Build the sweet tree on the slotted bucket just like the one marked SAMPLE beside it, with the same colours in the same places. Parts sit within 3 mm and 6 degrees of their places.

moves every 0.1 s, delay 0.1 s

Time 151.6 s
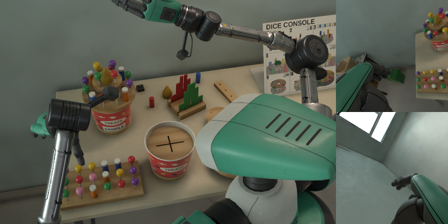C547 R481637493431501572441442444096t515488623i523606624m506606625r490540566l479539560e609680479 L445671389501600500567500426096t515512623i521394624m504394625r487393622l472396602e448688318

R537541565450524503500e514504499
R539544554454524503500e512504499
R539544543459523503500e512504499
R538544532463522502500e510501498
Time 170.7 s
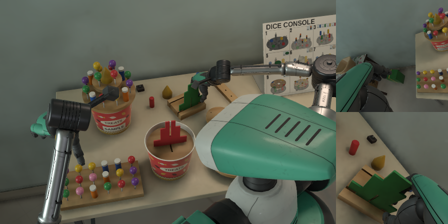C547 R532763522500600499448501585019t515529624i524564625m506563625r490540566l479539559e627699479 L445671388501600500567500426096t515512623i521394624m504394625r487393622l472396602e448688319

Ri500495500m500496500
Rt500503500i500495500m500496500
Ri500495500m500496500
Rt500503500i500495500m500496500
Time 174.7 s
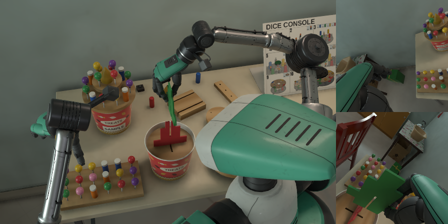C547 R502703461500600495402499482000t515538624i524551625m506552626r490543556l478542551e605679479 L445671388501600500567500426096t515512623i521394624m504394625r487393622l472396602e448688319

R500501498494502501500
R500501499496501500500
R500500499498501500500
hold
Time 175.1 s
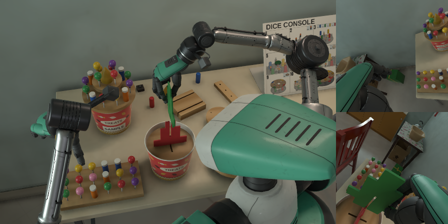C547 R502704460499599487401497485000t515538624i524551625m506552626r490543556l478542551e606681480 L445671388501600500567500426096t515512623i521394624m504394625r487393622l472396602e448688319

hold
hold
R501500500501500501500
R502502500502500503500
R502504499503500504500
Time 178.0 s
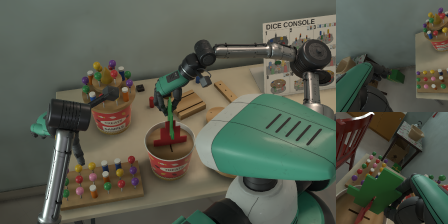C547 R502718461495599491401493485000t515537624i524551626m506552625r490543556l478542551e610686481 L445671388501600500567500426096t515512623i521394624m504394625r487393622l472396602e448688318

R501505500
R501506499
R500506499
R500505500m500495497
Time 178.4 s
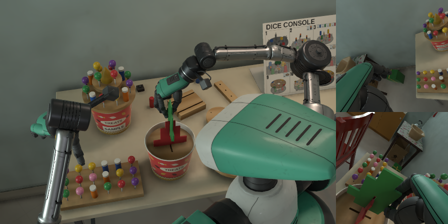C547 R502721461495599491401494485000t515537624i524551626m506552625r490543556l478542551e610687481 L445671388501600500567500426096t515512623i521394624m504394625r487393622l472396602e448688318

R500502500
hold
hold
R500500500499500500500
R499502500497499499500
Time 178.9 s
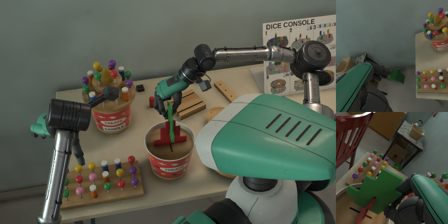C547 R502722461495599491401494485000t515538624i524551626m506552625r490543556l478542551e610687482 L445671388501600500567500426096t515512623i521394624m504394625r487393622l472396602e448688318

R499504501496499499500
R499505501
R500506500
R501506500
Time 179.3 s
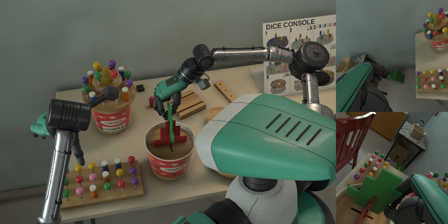C547 R501723461496599487401494484000t515538624i524551626m506552625r490543556l478542551e610688482 L445671389501600500567500426096t515512623i521394624m504394625r487393622l472396602e448688318

R501505500
R500505500
R500506500t502514495i497491496
R500506500
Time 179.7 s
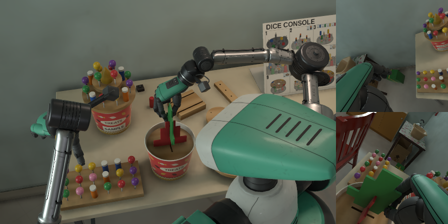C547 R501726461496599487401494485000t515538624i524551626m506552625r490543556l478542551e610689482 L445671388501600500567500426096t515512623i521394624m504394625r487393622l472396602e448688318

R500506500
R500505499e500498499
R500505500
R500505500
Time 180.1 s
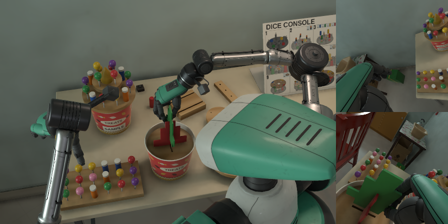C547 R501728461496599487401494485000t515537624i524551625m506552625r490543556l478542551e610690482 L445671388501600500567500426096t515512623i521394624m504394625r487393622l472396602e448688318

R500505500
R501506499
R501506500
R500506500
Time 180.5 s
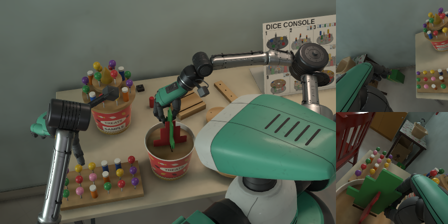C547 R501731461496599487401494484000t515537624i524551625m506552625r490543556l478542551e610690482 L445671388501600500567500426096t515512623i521394624m504394625r487393622l472396602e448688319

R500506500
R500506500
R500505500
R500505500
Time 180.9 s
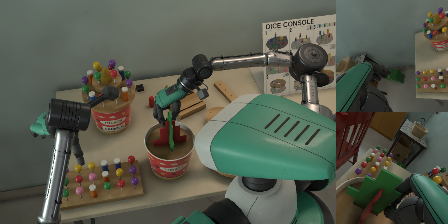C547 R501733461496599487401494484000t515537624i524551625m506552625r490543556l478542551e610691483 L445671388501600500567500426096t515512623i521394624m504394625r487393622l472396602e448688319

R500505500
R500506500
R500506500
R501507499
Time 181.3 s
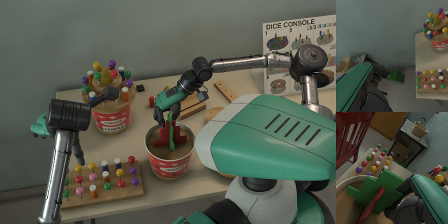C547 R501735461496599487401494485000t515537624i523551625m506552625r490543556l478542551e610692483 L445671389501600500567500426096t515512623i521394624m504394625r487393622l472396602e448688319

R500498499
Rm500495499
hold
hold
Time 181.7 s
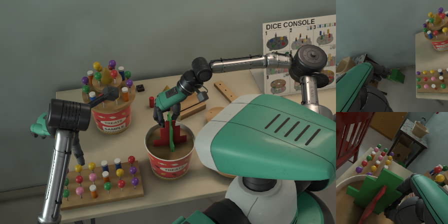C547 R501735461496599487401494485000t515537624i524551625m507552625r490543556l478542551e610692483 L445671388501600500567500426096t515512623i521394624m504394625r487393622l472396602e448688319

hold
hold
R500499499
R500497499
R500496500499500499500
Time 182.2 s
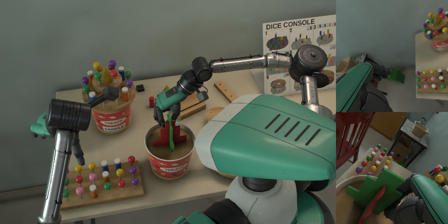C547 R501735461496599487401494485000t515537624i524551625m507552626r490543556l478542551e610692483 L445671388501600500567500426096t515512623i521394624m504394625r487393622l472396602e448688319

R500498501
R500501501498501499500
R500504500i498492497m499494497
R500505500
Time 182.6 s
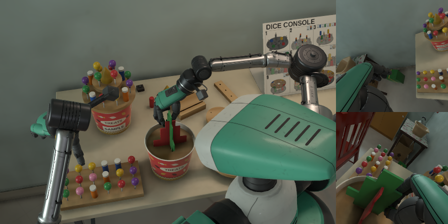C547 R501734461497599485401495485000t515537624i524551625m507552626r490543556l478542551e610692483 L445671388501600500567500426096t515512623i521394624m504394625r487393622l472396602e448688319

R500506500
R500506499
R500507499
R500505500
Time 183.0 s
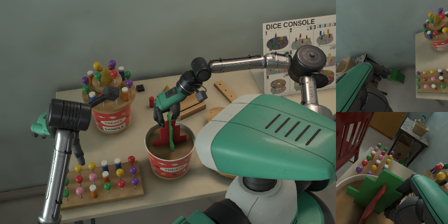C547 R501737461497599485401495486000t515537624i524551625m506552626r490543556l478542551e610693483 L445671389501600500567500426096t515512623i521394624m504394625r487393622l472396602e448688319

R501505500
R501505499
R500505499
R500505500
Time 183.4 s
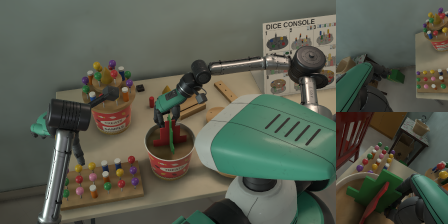C547 R501739461497599485401495486000t515537624i524551625m506552626r490543556l478542551e610694483 L445671388501600500567500426096t515512623i521394624m504394625r487393622l472396602e448688319

R500505500
R500505500
R500505499
R500504499
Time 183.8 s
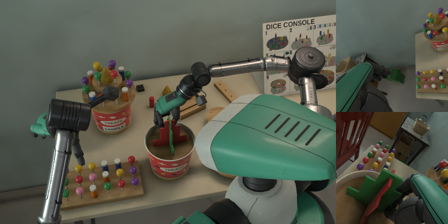C547 R501741461497599485401495486000t515537624i524551625m506552626r490543556l478542551e610694483 L445671388501600500567500426096t515512623i521394624m504394625r487393622l472396602e448688319

hold
hold
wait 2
Li498500500m500512501r500507501l500501500
Li496500500m500543488r500533498l502518507
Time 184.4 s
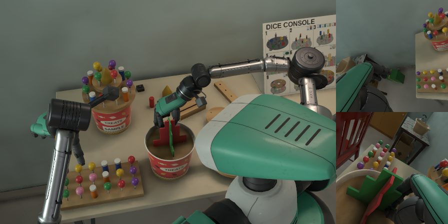C547 R501742461497599485401495486000t515537624i524551625m506552626r490543556l478542551e610695483 L445671389501600500567500426096t515512623i521394624m504394625r487393622l472396602e448688319

Li495500500m501558464r502561474l505549500
Lm502542455r502554453l507562474
Li498500500m502518467r504529453l505542454
Lm501504486r502506474l503513462
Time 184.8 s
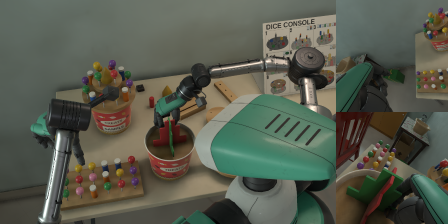C547 R501742461497599485401495486000t515537624i524551625m506552626r490543556l478542551e610695483 L445671388501600500567500426073t515512623i516396624m505454586r490458586l477457590e448688319

Lm500502493r500501491l501500483
Lm500501495r500500495l501500494
Rt502508497i499496498m500497498 L504502501t500495501i500504501r500499496l500500496
Rt500501500i500499500m500499500 L513508505500502500500t500492502i500508502m500500498r500500497l500500497e502499495
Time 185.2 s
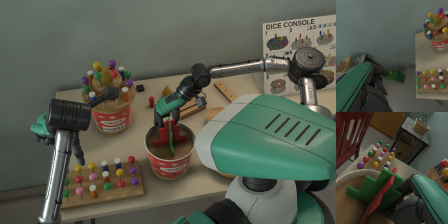C547 R501742461497599485401495486000t515537624i524551625m506552626r490543556l478542551e610695483 L445671389501600500567500426072t515512623i515395624m506457575r490460568l479461561e448688319

Rt500499500i500501500m500501500 L523516509500503500500t500497501i500501500m500499500r500500499l500500499e502500493
Rt500499500i500502500m500502500 L534522512500504500500i499500500m500500501e501502494
R500495500t500499500i500503500m500503500 L541527516500505500500i500499500
R500487500t500498500i500503500m500503500 L545530518500506500500
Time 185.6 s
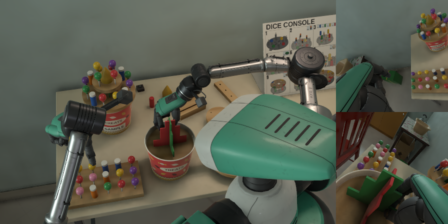C547 R501742461497599485401495485003t514535625i524552625m507553626r490543556l478542551e610695483 L455678393500600500564500423066t515508624i515398625m506456575r490460566l479461560e449688317

R500475501t501493500i500510500m500510500r500499502l500499501e500489498 L547531520500506499500m500500499
R500467501t501492500i500511500m500511500r500498506l501498506 L547531520500506499500
R502461502501500500500t500495500m500508500r500499504l500499504 L547532520500506499500
R506456505501499500500t500499500r500498504l501499503 L546531521500506500500
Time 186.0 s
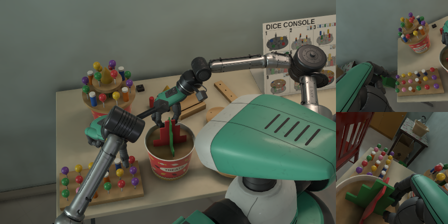C547 R501732461497599485401495486020t515528625i524563625m507564626r490541560l478540554e610691483 L473690401500600500557500418065t515508624i515399625m506456574r490460566l479461560e447688323

R515457512502499500500r500499505l500500502 L545531522500506500500e497493527
R527465522502499499500 L545531523500506499500e498492531
R536473529503499499500 L545531524500506499500e500491536
R540478532r500500502l501500502 L544532525500506499500
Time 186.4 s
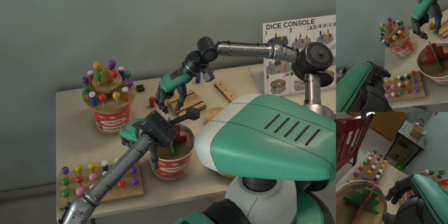C547 R509716468497599488401496484022t515528625i524565626m507565626r490540565l478540557e617689481 L491703410500600500551500414065t515508624i515399625m506456574r490460566l479461560e446685336

R540480533502499499500 L543532526501507500500
R540479533503499499500e524503492 L542531527501507500500
R540479532503499499500l500500501e522500491 L541531528500506500500
R541479532503499499500 L541531530500506499500
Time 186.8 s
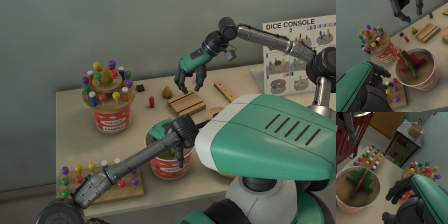C547 R525708481498600491401496483022t515528625i524565626m507565626r490540566l479540559e627691478 L508716421500600500542500409065t515508624i515399625m506456574r490460566l479461560e449683355

R540480533503499499500 L540531531501506499500
R540480533503498499500 L538531533501506500500
R540480533503498499500 L537531534501506500500
R540480533503499499500 L537531535501506500500
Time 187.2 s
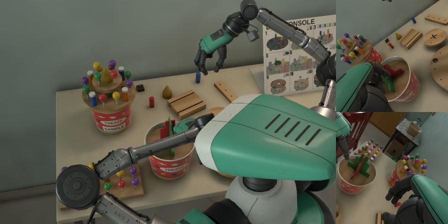C547 R539701492498600495402497482022t515528625i524565626m507565626r490540566l478540559e632692476 L522727432500600499536499407065t515508624i515399625m506456574r490460566l479461560e455684371

R538480531 L537530535501506500500
R534482528502499499500 L536530535501505500500
R529485524502499498500 L533531532501505499500
R523488519e499494499 L527532527501505499500
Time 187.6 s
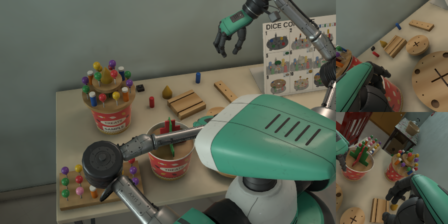C547 R556693506499600498402498480022t515528625i524565626m507565626r490540566l478540559e634692475 L539741448500600499528499404065t515508624i515399625m506456574r490460566l479461560e468690392

R516491513502500499500e500493498 L518532519501505500500
R508495506e500495499 L509530511501504500500
L503529504501503500500
L499524502501503500500
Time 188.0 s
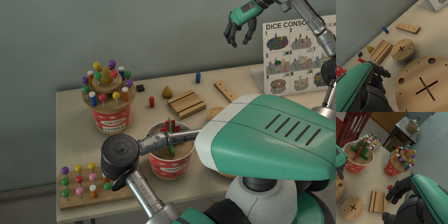C547 R562690511500600500402500480022t515528625i524565626m507565626r490540566l478540559e634691474 L546754455500600499521499402065t515508624i515399625m506456574r490460566l479461560e473696397

L499520500
L499510500
hold
hold
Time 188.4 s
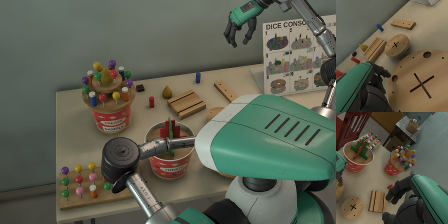C547 R561690511500600500402500480022t515528625i524565626m507565626r490540566l478540559e634691474 L546761455500600500519500402065t515508624i515399625m506456574r490460566l479461560e472699397

L500499500
hold
hold
L500499500
hold
L500499500
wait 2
L500509502500499499500
L499518503501498499500e502506502
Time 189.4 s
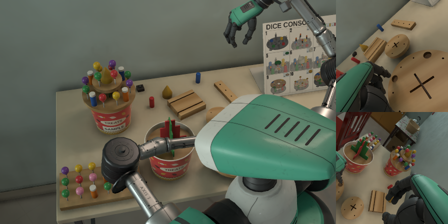C547 R561690511500600500402500480022t515528625i524565626m507565626r490540566l478540559e634691474 L546760455500600500519500402065t515508624i515399625m506456574r490460566l479461560e473699397

L499521502
L500517501
L501514499
L500510500
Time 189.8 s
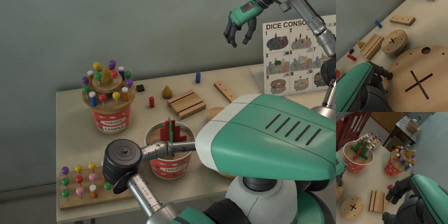C547 R561690511500600500402500480022t515528625i524565626m507565626r490540566l478540559e634690474 L546769456500600500521500402066t515508624i515399625m506456574r490460566l479461560e473702398

L500505500
Lt500499500
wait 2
Lt500498501i499499500
Lt500492500i499506500
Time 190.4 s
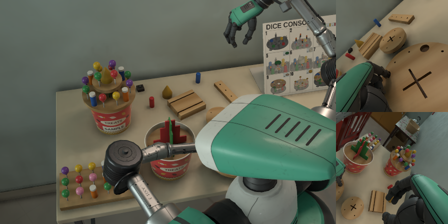C547 R561690511500600500402500480022t515528625i524565626m507565626r490540566l478540559e634690474 L546770456500600501521501402067t515509624i515399625m506456574r490460566l479461560e473703398

Lt500487500i500512500
Lt500491502i500506502
Lt501477504i501519503m500500497r500500498l500499498
Lt502463502i502535501r500500497l501500497
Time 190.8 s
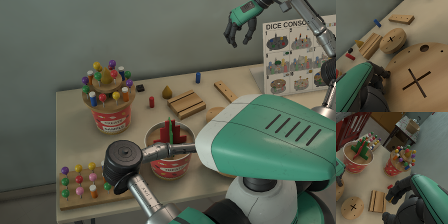C547 R561690511500600500402500480022t515528625i524565626m507565626r490540566l478540559e634690474 L546770456500600501521501402060t514505624i514403626m506456574r490460566l479461559e473703398

Lt502459500i502539500m500500497r500500497l501500497
Lm500500497r500500497l501500497
Lt502457499i503536499m500500497r500500497
Li503536499m500500497r500500497l500500498
